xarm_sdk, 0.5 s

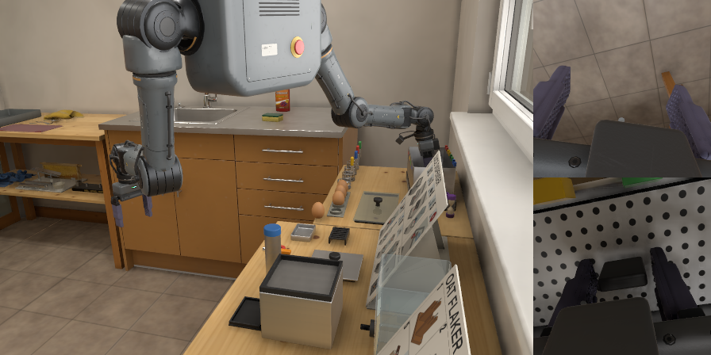R -115 -795 81, -18 -10 -98, -49 87 0, 53. L 450 111 52, 0 0 -100, 0 -100 0, 94. Base. Camera -783 802 613, 65 -69 -31, -74 -68 -4
right.set_servo_cartesian([-115.4, -795.3, 81.2, -180.0, -12.0, -150.6])
right.set_gripper_position(480)
left.set_servo_cartesian([449.8, 111.1, 52.3, 180.0, 0.0, 0.0])
left.set_gripper_position(850)
base.move(0.0, 0.0, 0.0)

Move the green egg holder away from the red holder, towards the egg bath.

right.set_servo_cartesian([-108.5, -792.1, 111.7, -179.8, -10.4, -153.9])
right.set_gripper_position(487)
left.set_servo_cartesian([449.8, 111.1, 52.5, 180.0, 0.0, 0.0])
